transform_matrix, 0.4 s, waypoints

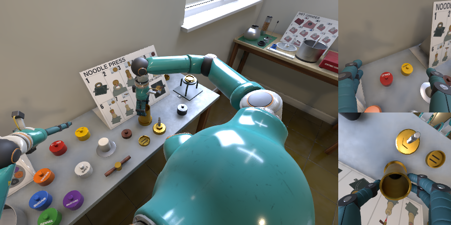R 476 -136 94, 0 -1 -100, -56 83 -1, 50, tips 0 -33 145, 12 33 146, -12 34 146. L 553 246 198, 71 -38 -60, -47 -88 0, 126, tips 0 75 145, 12 -74 147, -12 -74 147. Base. Camera -2 208 691, 46 -51 -73, -71 -71 5
right matrix: -0.830 -0.557 -0.001 0.476 -0.557 0.830 -0.012 -0.136 0.007 -0.009 -1.000 0.094; gripper: 0.050; thumb: 0.000 -0.033 0.145; index: 0.012 0.033 0.146; middle: -0.012 0.034 0.146
left matrix: 0.524 -0.473 0.708 0.553 -0.284 -0.881 -0.378 0.246 0.803 -0.003 -0.596 0.198; gripper: 0.126; thumb: 0.000 0.075 0.145; index: 0.012 -0.074 0.147; middle: -0.012 -0.074 0.147
base: 0.000 0.000 0.000

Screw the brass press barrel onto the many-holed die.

right matrix: -0.750 -0.661 0.005 0.480 -0.661 0.750 -0.012 -0.188 0.004 -0.012 -1.000 0.145; gripper: 0.035; thumb: 0.000 0.003 0.131; index: 0.012 0.005 0.138; middle: -0.012 0.005 0.138
left matrix: 0.524 -0.473 0.708 0.552 -0.284 -0.881 -0.378 0.246 0.803 -0.003 -0.596 0.198
